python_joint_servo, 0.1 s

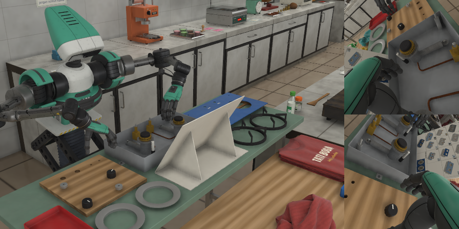R joints 101 69 -81 105 117 -71 -43, 484 -211 143, 0 0 -100, 23 97 0, 84, tips 15 -3 124, 21 96 126, 4 96 125, -12 97 122, -28 97 106. L joints 114 69 -95 105 121 -68 -44, 485 208 150, 0 0 -100, -23 97 0, 84, tips 15 3 125, 21 -96 125, 4 -97 125, -12 -97 122, -28 -98 106. Torso joints 190. Base. Camera 1590 -1054 872, -60 70 -40, 76 65 0
right.servo_j([1.762, 1.206, -1.411, 1.833, 2.046, -1.237, -0.753])
right.gripper.move(0.084)
right.move_thumb(0.015, -0.003, 0.124)
right.move_index(0.021, 0.096, 0.126)
right.move_middle(0.004, 0.096, 0.125)
right.move_ring(-0.012, 0.097, 0.122)
right.move_little(-0.028, 0.097, 0.106)
left.servo_j([1.983, 1.205, -1.652, 1.838, 2.113, -1.178, -0.772])
left.gripper.move(0.084)
left.move_thumb(0.015, 0.003, 0.125)
left.move_index(0.021, -0.096, 0.125)
left.move_middle(0.004, -0.097, 0.125)
left.move_ring(-0.012, -0.097, 0.122)
left.move_little(-0.028, -0.098, 0.106)
torso.move(0.190)
base.move(0.000, 0.000, 0.000)

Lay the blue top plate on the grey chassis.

right.servo_j([1.764, 1.201, -1.411, 1.835, 2.042, -1.236, -0.745])
right.move_middle(0.004, 0.097, 0.125)
left.servo_j([1.981, 1.211, -1.652, 1.836, 2.117, -1.179, -0.779])
left.gripper.move(0.085)
left.move_ring(-0.012, -0.098, 0.122)
base.move(0.000, 0.008, 0.000)
